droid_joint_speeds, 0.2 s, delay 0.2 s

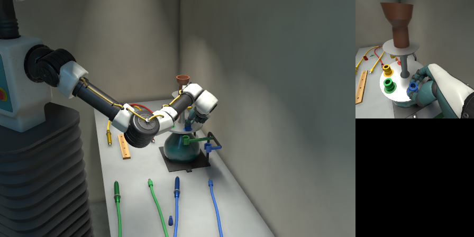R joints 11 56 87 88 -64 1, 476 -423 225, -4 54 -84, 100 6 -1, 17, tips 15 31 124, 24 62 126, 6 64 125, -10 40 63, -21 40 57. Torso joints 432. Base. Camera -749 -1050 922, 78 44 -44, 49 -87 1

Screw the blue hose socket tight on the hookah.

[-0.59, 0.02, 0.56, -1.65, 0.48, 2.11, 0.97, 0.000, 0.000, 0.000, 0.000, 0.000, 0.000, 0.000, 0.000, 0.000, 0.000, 0.000, -0.006, 0.000, 0.000, 0.000, 0.000, 0.000, 0.000, 0.00]
